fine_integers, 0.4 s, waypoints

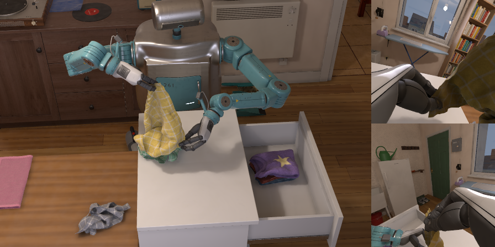R 560 -93 575, -27 70 -66, 89 45 11, 0, tips 13 42 126, 21 49 125, 4 52 126. L 604 -1 326, 18 -86 -48, -98 -20 0, 0, tips 14 -39 125, 22 -48 125, 4 -49 125. Base. Camera 1986 -29 1600, -76 2 -65, 5 100 -2
55995,-9280,57485,-11985,-20720,-6737,0,1290,4209,12568,2129,4855,12509,374,5234,12579,60416,-54,32606,17528,-14268,10333,0,1415,-3892,12527,2227,-4848,12497,427,-4890,12502,0,0,0

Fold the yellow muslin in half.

56690,-9619,57001,-13153,-20531,-7050,32,1606,5331,12260,2038,4256,12303,406,4872,12429,60943,3734,34892,18077,-15068,9381,40,1598,-5562,11960,2030,-3948,12101,400,-4663,12335,-2,2,0
